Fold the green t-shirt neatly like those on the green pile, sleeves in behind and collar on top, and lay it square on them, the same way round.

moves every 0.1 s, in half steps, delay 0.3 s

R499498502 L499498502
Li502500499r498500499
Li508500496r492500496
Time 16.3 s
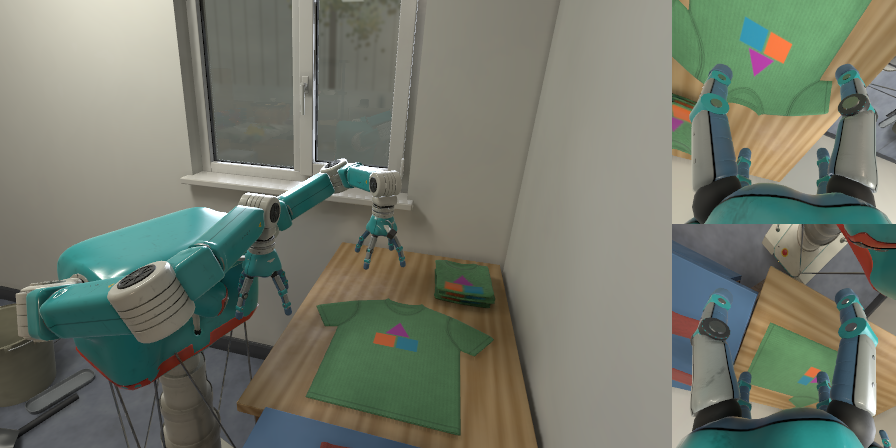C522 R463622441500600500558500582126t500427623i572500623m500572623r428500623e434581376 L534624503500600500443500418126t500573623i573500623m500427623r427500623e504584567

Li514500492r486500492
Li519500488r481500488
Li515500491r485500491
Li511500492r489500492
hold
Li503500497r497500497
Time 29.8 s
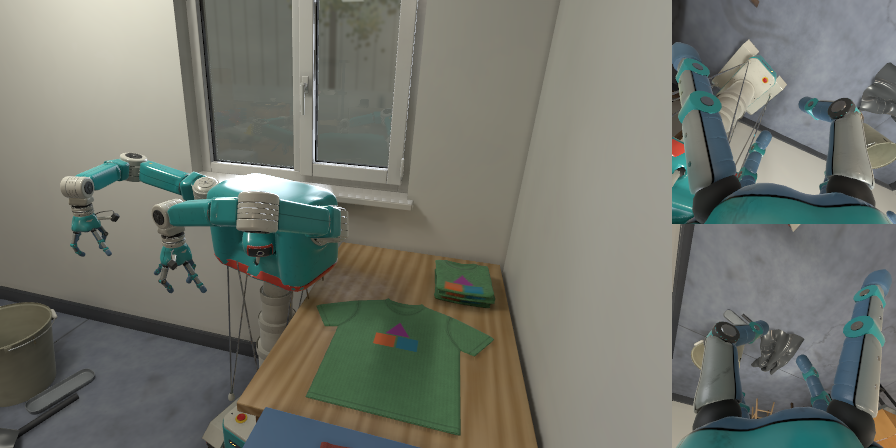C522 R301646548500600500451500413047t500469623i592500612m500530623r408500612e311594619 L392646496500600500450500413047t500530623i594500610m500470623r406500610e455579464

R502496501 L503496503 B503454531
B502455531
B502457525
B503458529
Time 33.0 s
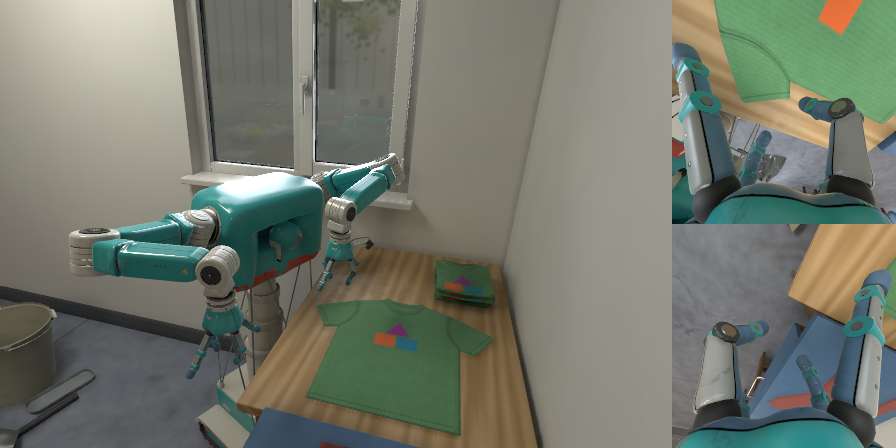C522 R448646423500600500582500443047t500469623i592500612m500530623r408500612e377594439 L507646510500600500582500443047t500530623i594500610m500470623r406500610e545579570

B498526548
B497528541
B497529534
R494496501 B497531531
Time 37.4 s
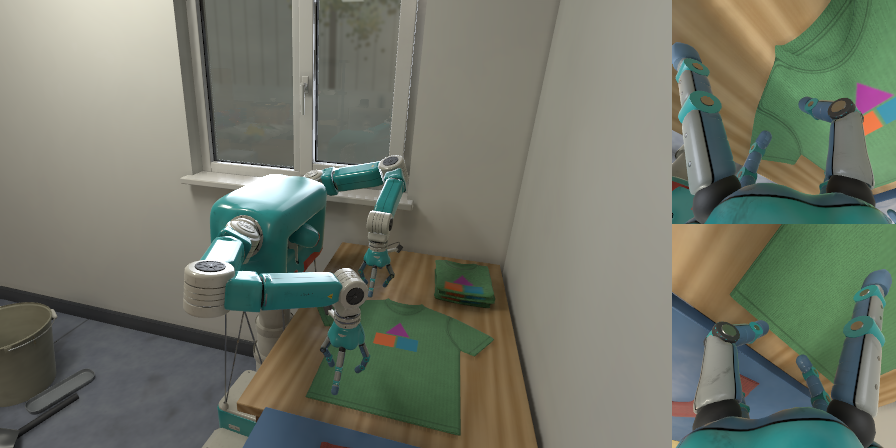C522 R510665436500600500596500473047t500469623i592500612m500530623r408500612e441601417 L536665534500600500596500473047t500530623i594500610m500470623r406500610e555588600

R500530500 L499530502
R499524502 L499524502
R499518502 L499518502
R499514502 L499514502
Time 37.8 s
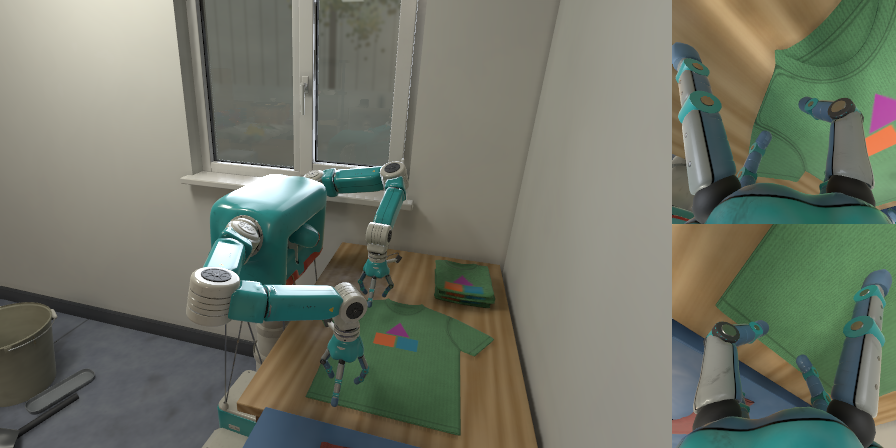C522 R510675437500600500596500473047t500469623i592500612m500530623r408500612e442605417 L537675535500600500596500472047t500530623i594500610m500470623r406500610e556593599

R499510502500502500500 L499510502
R499508502 L500508500
hold
hold
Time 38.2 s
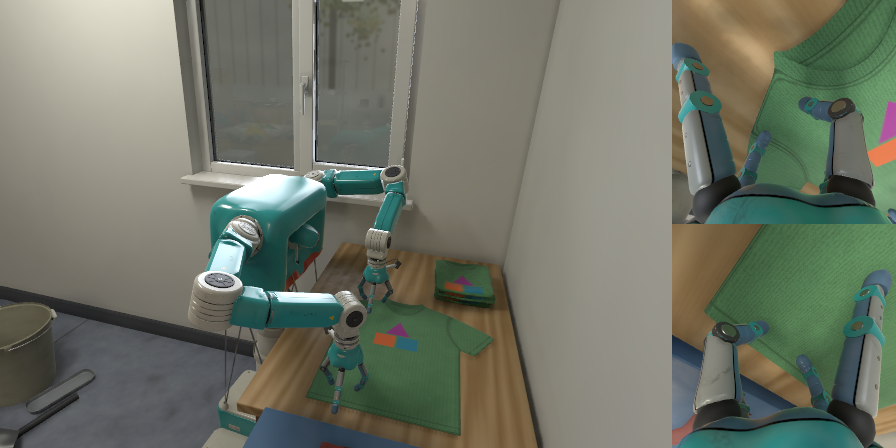C522 R510680437500600500596500473047t500469623i592500612m500530623r408500612e443608417 L536680535500600500596500472047t500530623i594500610m500470623r406500610e556596598

R498496499
hold
hold
R499500502 L497498500
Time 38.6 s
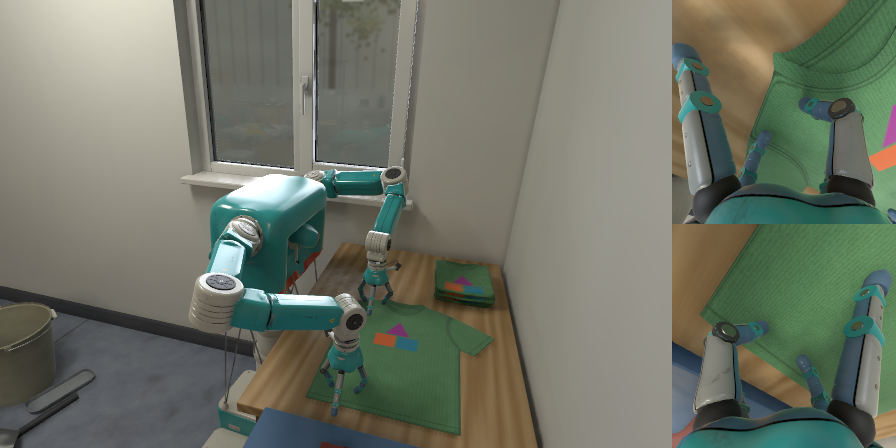C522 R510682437500600500596500472047t500469623i592500612m500530623r408500612e444608417 L537682535500600500596500472047t500530623i594500610m500470623r406500610e556597598

L497500500
R500502500 L499504502
R500504500 L499506502
R499504502 L499504502
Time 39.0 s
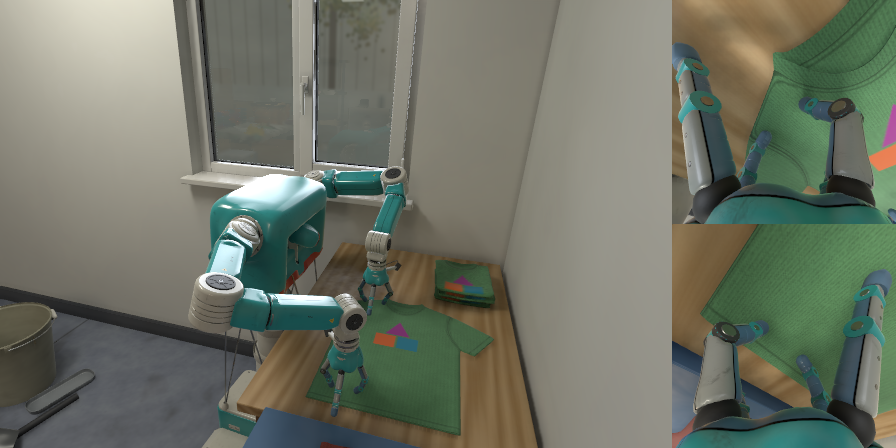C522 R510682437500600500596500472047t500469623i592500612m500530623r408500612e444608417 L536682535500600500596500472047t500530623i594500610m500470623r406500610e556597598

R499502502
R500500500 L499500502
hold
hold
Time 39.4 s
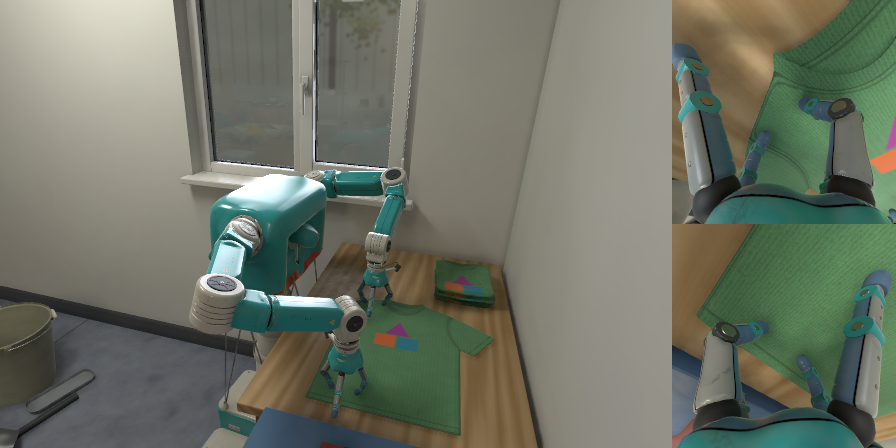C522 R510683437500600500596500472047t500469623i592500612m500530623r408500612e444609417 L536683535500600500596500472047t500530623i594500610m500470623r406500610e556598598

hold
R497498500 Lm500499500
R497500500 L498502499
R499502502
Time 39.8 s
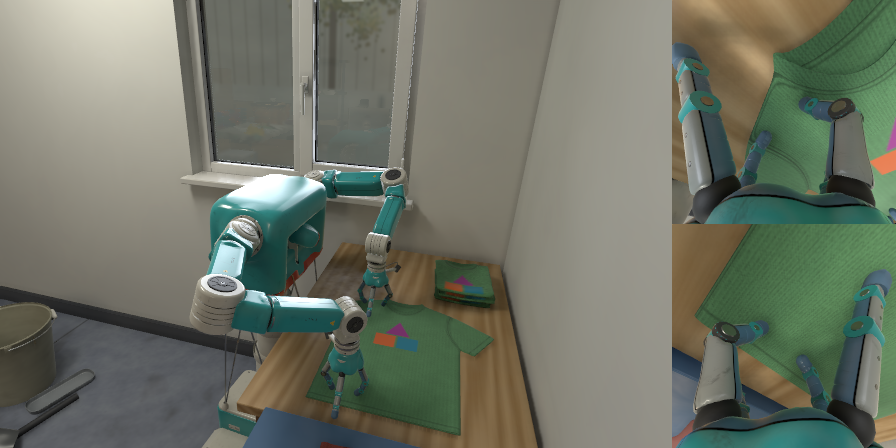C522 R510683437500600500596500472047t500469623i592500612m500530623r408500612e444609417 L536683535500600500596500472047t500530623i594500610m500470623r406500610e556598598

R499502502 L499502502
hold
Rm500501500
Lt500501501m500498501
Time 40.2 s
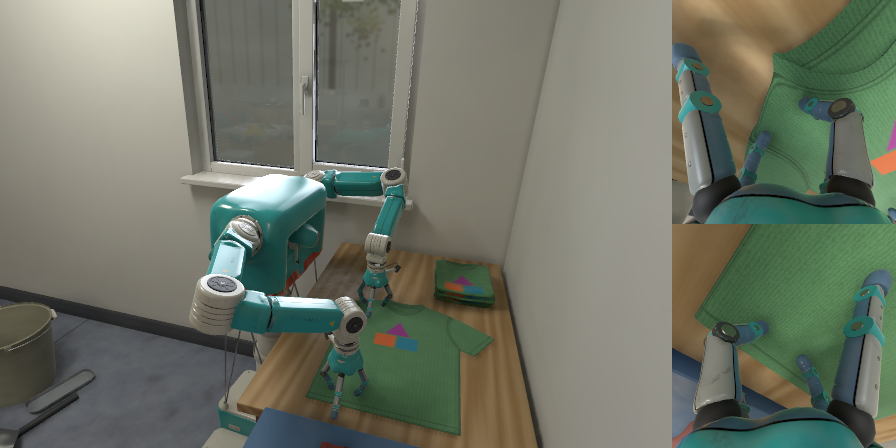C522 R510684437500600500596500472047t500469623i592500612m500530623r408500612e444609417 L536683535500600500596500472047t500530623i594500610m500470623r406500610e556598598

hold
R500500500t500503500m500496500 Lt500497501m500502501
R501500498t500504500 L502504501t500495500m500504501
R504500498t500504500 L504504501t500494500
R506500499t500504500m500496500 L506504499t500494499m500505500
R506498499t500504500m500496500 L506504499t500494500m500505500
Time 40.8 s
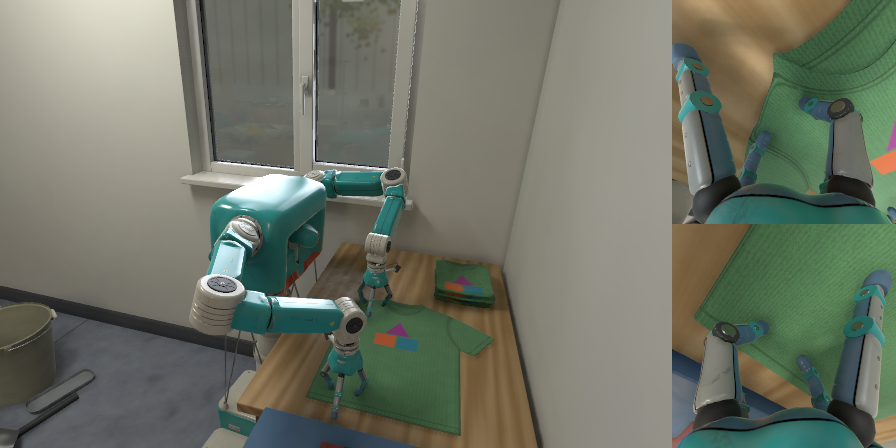C522 R510684437500600500596500472047t500470623i592500612m500530623r408500612e444609417 L536683535500600500596500472046t500530623i594500610m500470623r406500610e556598598

R506498499t500504500m500496500 L506502499t500495500m500505500
R506500499t500504500 L506502499t500495500m500504500
R506500499t500504500m500496500 Lt500495500m500504500
R504498498t500504501m500497501 L503502500t500495500m500504500
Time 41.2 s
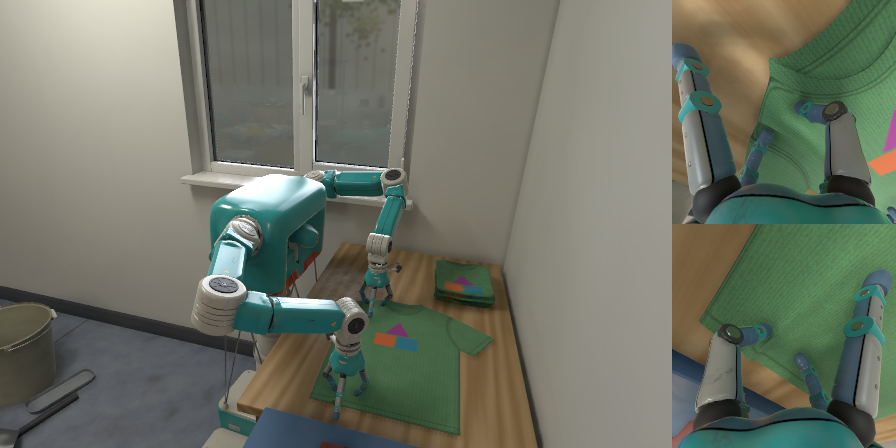C522 R511684437500600500596500472037t500475623i592500612m500525623r408500612e445610417 L538683535500600500596500472036t500523623i594500610m500474623r406500610e556599598

R505498497t500504500m500497501e503494500 L506502499t500495500m500504500
R507500498t500505500m500496501 L506502499t500495500m500504501
R506500499t500505500m500496500 L504502501t500495500m500504500
R504500498t500505500m500496500 L503502500t500495500m500504500
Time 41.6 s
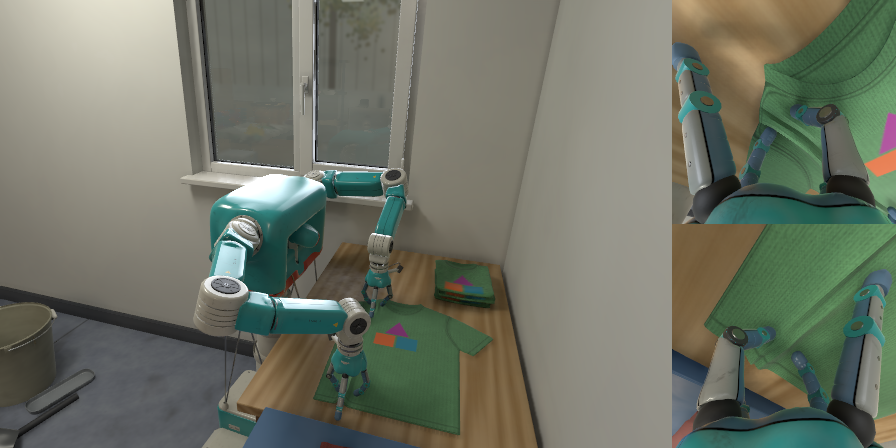C522 R512684437500600500596500472028t500479623i592500612m500521623r408500612e446610417 L539683534500600500596499472025t500517623i595500610m500479623r405500610e556599598

R504500498t500505500m500496500 L504502498t500495500m500505500
R506500499t500505500m500496500 L506502499t500495500
R506500499t500505500m500496500 Lt500495500m500504500
R504500498t500505500m500496500 L503502500t500495500m500505500
